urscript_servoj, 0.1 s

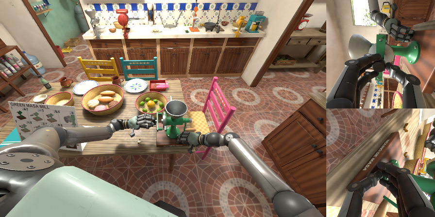R joints 37 18 -55 68 -51 -5 22, 544 70 46, 9 75 -66, 9 65 75, 0, tips 0 -5 142, 23 2 146, 0 9 148, -23 2 146. L joints 31 54 -80 65 38 64 72, 537 256 159, 39 -92 9, 5 -7 -100, 28, tips 0 20 144, 23 -8 143, 0 -26 147, -23 -10 143. Torso joints 837. Base. Camera 127 30 783, 63 24 -73, 36 -93 0
servoj([0.6462, 0.3190, -0.9623, 1.1865, -0.8911, -0.0864, 0.3874]) # right
rq_move(255) # right
set_thumb([0.000, -0.005, 0.142]) # right
set_index([0.023, 0.002, 0.146]) # right
set_middle([0.000, 0.009, 0.148]) # right
set_ring([-0.023, 0.002, 0.146]) # right
servoj([0.5344, 0.9375, -1.4039, 1.1324, 0.6580, 1.1140, 1.2565]) # left
rq_move(199) # left
set_thumb([0.000, 0.020, 0.144]) # left
set_index([0.023, -0.008, 0.143]) # left
set_middle([0.000, -0.026, 0.147]) # left
set_ring([-0.023, -0.010, 0.143]) # left
set_torso([0.837])
set_base([0.000, 0.000, 0.0000])

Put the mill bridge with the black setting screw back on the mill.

servoj([0.6406, 0.3135, -0.9642, 1.1578, -0.8816, -0.0581, 0.3638]) # right
set_thumb([0.000, -0.008, 0.143]) # right
set_middle([0.000, 0.004, 0.146]) # right
set_ring([-0.023, 0.003, 0.146]) # right
servoj([0.5539, 0.9251, -1.4219, 1.1408, 0.6455, 1.0898, 1.2367]) # left
rq_move(229) # left
set_thumb([0.000, 0.005, 0.139]) # left
set_middle([0.000, -0.001, 0.138]) # left
set_ring([-0.023, -0.009, 0.143]) # left
set_base([0.000, 0.000, 0.0003])
